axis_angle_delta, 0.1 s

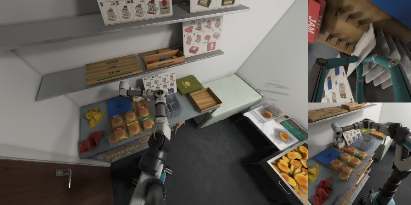R 465 -690 114, -17 -37 -91, 69 -70 15, 6, tips 0 -10 200, 7 4 200, -8 5 200. Base. Head -68 56. Camera 8 -78 1096, 20 -51 -84, -93 -37 0

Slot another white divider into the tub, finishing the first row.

position: 0.0 0.0 0.0; gripper: 0.0; thumb: 0.0 0.4 0.0; index: -0.4 -0.2 0.0; middle: 0.4 -0.2 0.0
base: 0.0 0.0 0.0
head: 0.1 0.0
